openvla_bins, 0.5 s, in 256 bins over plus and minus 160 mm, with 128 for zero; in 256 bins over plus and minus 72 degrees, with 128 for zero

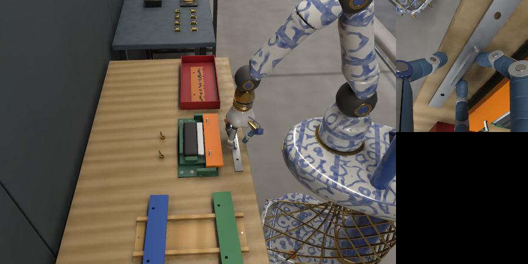R 128 25 1099, -5 71 70, -100 -1 -6, 44, tips 0 -30 147, 26 15 146, -25 15 146. Base. Camera 822, -1 -71 -71

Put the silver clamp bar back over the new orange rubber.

128 128 128 128 128 128 47 128 139 129 123 125 128 132 126 128 128 128 128
